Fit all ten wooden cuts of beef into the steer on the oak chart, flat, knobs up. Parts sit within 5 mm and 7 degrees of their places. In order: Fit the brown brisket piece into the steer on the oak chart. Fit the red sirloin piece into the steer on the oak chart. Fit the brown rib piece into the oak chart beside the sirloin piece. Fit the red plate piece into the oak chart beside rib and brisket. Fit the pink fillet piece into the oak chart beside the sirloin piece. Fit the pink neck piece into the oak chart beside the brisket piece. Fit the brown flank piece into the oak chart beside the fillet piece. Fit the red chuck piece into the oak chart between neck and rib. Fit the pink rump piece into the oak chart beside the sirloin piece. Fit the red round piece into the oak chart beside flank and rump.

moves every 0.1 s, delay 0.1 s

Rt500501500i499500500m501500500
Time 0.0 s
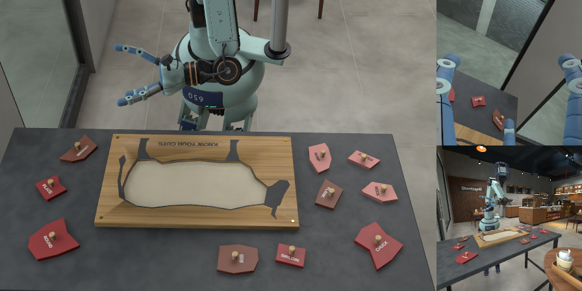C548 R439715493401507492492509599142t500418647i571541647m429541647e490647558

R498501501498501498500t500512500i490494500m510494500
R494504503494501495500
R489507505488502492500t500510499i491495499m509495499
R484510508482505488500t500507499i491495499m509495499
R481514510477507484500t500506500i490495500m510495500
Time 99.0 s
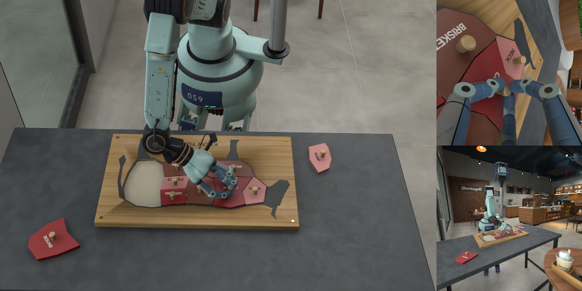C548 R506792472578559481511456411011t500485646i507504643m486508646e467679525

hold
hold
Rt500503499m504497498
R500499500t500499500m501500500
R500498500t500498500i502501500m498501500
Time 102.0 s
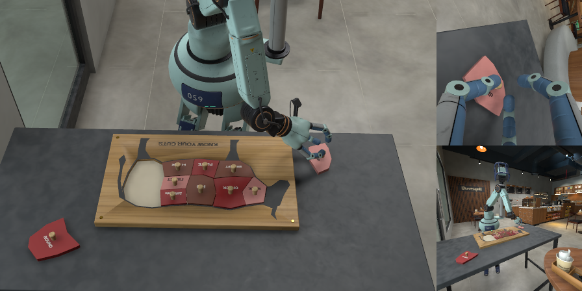C548 R572788508578561514545460420029t500477646i519511646m480511647e505670531

R503503501
R507508502
R507514501
R504517501
R502514500
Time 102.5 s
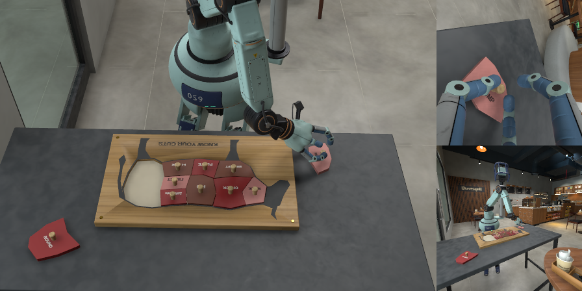C548 R574792509578561514545461420029t500477646i519511646m480511647e507672529

R501509500
R500504500
hold
R500500500
hold
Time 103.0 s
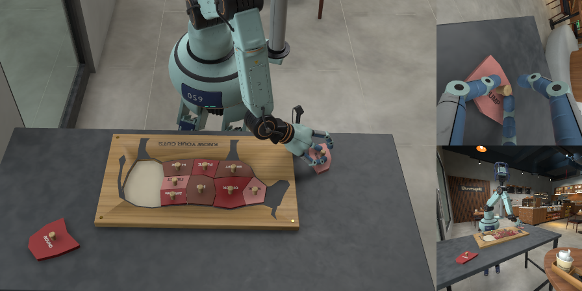C548 R575795509578561514545461420029t500477646i519511646m480511647e508676527

Rt500504500i497498500m504498500
R500500500501500500500
Rt500504500i496498500m504498500
Rt500504500i496498500m504498500
Rt500504500i496498500m504498500
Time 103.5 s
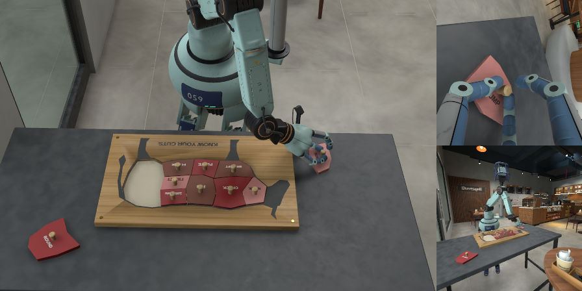C548 R575795509578561514545461419021t500482646i516509646m484509647e508676527

Rt500504500i496498500m505497500
Rt500502499i497499499m504497498
Rt500505497i494497496m508495495
R500499500
R500493500t500507497i495497497m508494495
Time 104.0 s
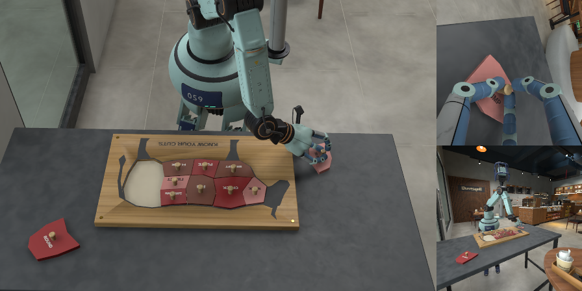C548 R575795509578561514545461419012t500484646i509506644m487509646e508676527

R498485500i497498499m507493496
R491478498500503500500
R482473495500507500500t500505499i500500501m504494498
R469475492500512500500t500505498
R459480489500516500500
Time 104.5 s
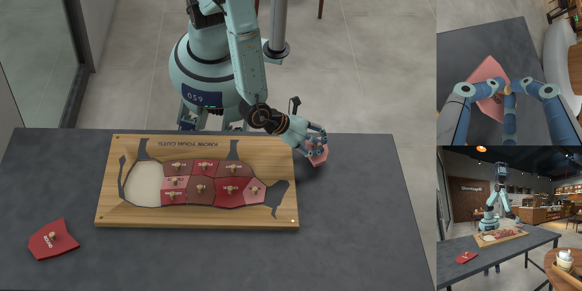C548 R569785507579561508538461416012t500484647i509505644m487509647e504668532

R454486487500518500500i499499499m505493497
R453490487500518500500t500506497i497498498m506493496
R454493487500518500500m507492496
R455495487501518500500t500507497m507492495
R454496487501519501500
